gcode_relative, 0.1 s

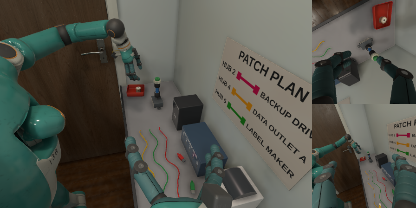R 404 -260 1166, 32 94 -7, 91 -33 -25, 126, tips 0 -75 146, 12 74 147, -12 74 147. L 505 329 1006, 36 10 -93, 54 79 29, 60, tips 0 39 146, 12 -38 147, -12 -38 146. Base. Camera 309 -419 1411, 29 73 -62, 93 -36 0

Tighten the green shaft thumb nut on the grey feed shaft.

M2
